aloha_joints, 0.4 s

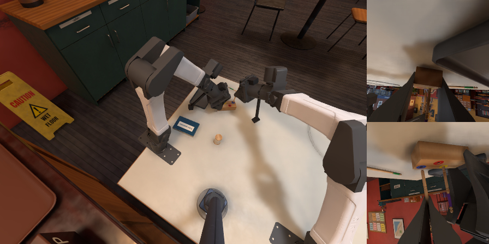R joints 44 37 84 2 66 -16, 450 152 882, 28 82 -50, -95 31 -2, 4. L joints 6 1 136 6 62 -34, 397 204 819, 47 -53 -71, 76 65 2, 39. Camera -104 42 1432, 43 33 -84, 60 -80 0
[0.107, 0.015, 2.379, 0.111, 1.076, -0.593, 0.53, 0.764, 0.641, 1.459, 0.042, 1.160, -0.272, 0.05]

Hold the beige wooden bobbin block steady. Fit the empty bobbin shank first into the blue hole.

[0.107, 0.015, 2.379, 0.111, 1.076, -0.593, 0.48, 0.763, 0.643, 1.459, 0.032, 1.158, -0.272, 0.00]
